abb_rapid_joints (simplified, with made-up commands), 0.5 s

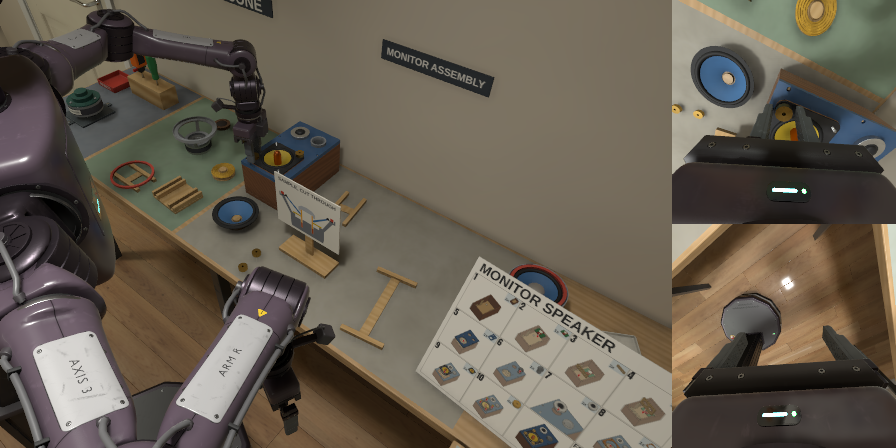R joints 101 84 -121 133 -75 -12 137, 302 -311 193, 0 0 -100, 0 -100 0, 110. L joints 76 57 -91 75 -74 -4 62, 516 393 148, 0 0 -100, 71 70 0, 32. Torso joints 874. Base. Camera 213 -673 979, 33 62 -71, 89 -45 2
T_ROB_R: MoveAbsJ [101.0,83.8,-120.6,132.9,-74.5,-12.4,137.1], v10, fine, tool0;
T_ROB_R: g_MoveTo 110.0;
T_ROB_L: MoveAbsJ [75.5,56.9,-91.4,74.6,-74.3,-4.2,61.7], v10, fine, tool0;
T_ROB_L: g_MoveTo 32.1;
Set_torso [874.2];
Set_base [0.0,0.0,0.0];

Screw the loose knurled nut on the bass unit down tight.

T_ROB_L: MoveAbsJ [68.9,56.5,-80.8,73.4,-78.1,-8.7,127.3], v100, fine, tool0;
Set_base [0.1,0.0,0.0];
